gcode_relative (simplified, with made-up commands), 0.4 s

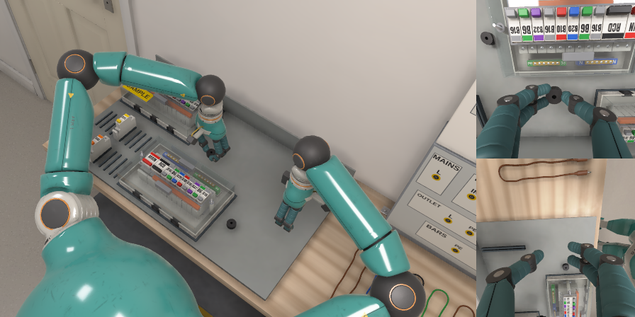R 451 -115 188, -1 0 -100, -100 -7 1, 36, tips 0 -27 145, 12 27 147, -12 26 146. L 495 187 122, 1 0 -100, 1 100 0, 15, tips 0 16 145, 12 -15 146, -12 -17 146. Base. Camera -75 -328 1126, 48 35 -80, 65 -76 6

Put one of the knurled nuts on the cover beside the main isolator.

T1 G91 G1 X0.0 Y0.0 Z0.0 A0.0 B0.0 C0.0 S36.2
T2 G91 G1 X-52.9 Y73.7 Z21.8 A0.0 B0.2 C-14.9 S0.4
T2 M100 (thumb) 0.0 -1.7 -1.0
T2 M100 (index) 0.0 1.9 -0.2
T2 M100 (middle) 0.0 1.1 -1.1
